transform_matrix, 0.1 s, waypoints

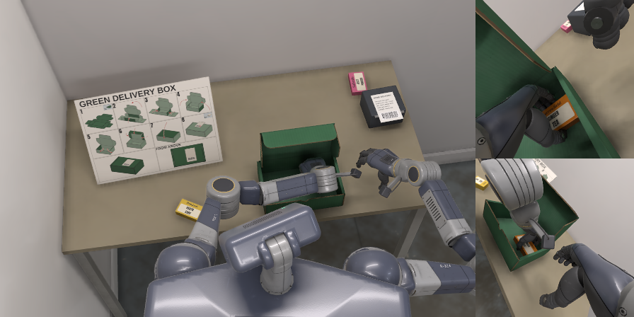R 521 -281 937, 13 11 -99, 76 63 17, 78, tips 15 0 124, 21 93 126, 4 93 125, -12 94 122, -27 95 107. L 566 -130 821, 0 0 -100, -99 -17 0, 52, tips 15 -13 124, 21 -80 125, 4 -80 125, -12 -79 122, -27 -78 110. Base. Camera -439 0 2539, 53 6 -84, 5 -100 -5
right matrix: -0.639 0.758 0.129 0.521 0.769 0.629 0.110 -0.281 0.002 0.170 -0.985 0.937; gripper: 0.078; thumb: 0.015 0.000 0.124; index: 0.021 0.093 0.126; middle: 0.004 0.093 0.125; ring: -0.012 0.094 0.122; little: -0.027 0.095 0.107
left matrix: 0.172 -0.985 0.002 0.566 -0.985 -0.171 0.003 -0.130 -0.003 -0.002 -1.000 0.821; gripper: 0.052; thumb: 0.015 -0.013 0.124; index: 0.021 -0.080 0.125; middle: 0.004 -0.080 0.125; ring: -0.012 -0.079 0.122; little: -0.027 -0.078 0.110
base: 0.000 0.000 0.000

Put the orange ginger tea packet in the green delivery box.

right matrix: -0.635 0.761 0.132 0.522 0.772 0.626 0.109 -0.281 0.000 0.171 -0.985 0.937; thumb: 0.015 0.001 0.124; index: 0.021 0.094 0.125; middle: 0.004 0.094 0.125
left matrix: 0.171 -0.985 0.002 0.566 -0.985 -0.171 0.003 -0.129 -0.003 -0.002 -1.000 0.820; gripper: 0.053; thumb: 0.015 -0.012 0.124; index: 0.021 -0.081 0.125; middle: 0.004 -0.081 0.125; ring: -0.012 -0.081 0.122; little: -0.027 -0.079 0.110
base: 0.001 0.000 -0.001
